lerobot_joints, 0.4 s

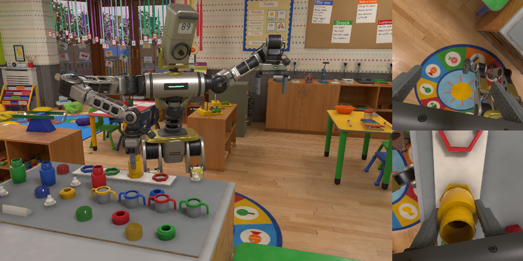R joints 103 56 -125 128 -100 67 -6, 327 -216 77, 0 0 -100, 98 -21 0, 54. L joints -1 118 20 105 123 -99 23, 337 386 370, 0 0 -100, 0 -100 0, 110. Torso joints 420. Base. Camera 1593 -222 571, -94 20 -27, 21 98 0
{"right_j1.pos": 102.9, "right_j2.pos": 56.4, "right_j3.pos": -124.7, "right_j4.pos": 128.5, "right_j5.pos": -99.6, "right_j6.pos": 66.8, "right_j7.pos": -6.1, "right_grip.pos": 49, "left_j1.pos": -0.7, "left_j2.pos": 118.4, "left_j3.pos": 20.4, "left_j4.pos": 104.7, "left_j5.pos": 122.9, "left_j6.pos": -99.4, "left_j7.pos": 23.0, "left_grip.pos": 100, "t1.pos": 419.8, "forward.pos": 0.0, "left.pos": 0.0, "turn_left.pos": 0.0}

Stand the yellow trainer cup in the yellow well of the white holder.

{"right_j1.pos": 102.7, "right_j2.pos": 56.3, "right_j3.pos": -124.8, "right_j4.pos": 128.5, "right_j5.pos": -99.8, "right_j6.pos": 66.8, "right_j7.pos": -5.5, "right_grip.pos": 71, "left_j1.pos": -0.7, "left_j2.pos": 118.4, "left_j3.pos": 20.4, "left_j4.pos": 104.7, "left_j5.pos": 122.9, "left_j6.pos": -99.5, "left_j7.pos": 22.9, "left_grip.pos": 100, "t1.pos": 419.6, "forward.pos": 0.0, "left.pos": 0.0, "turn_left.pos": 0.0}
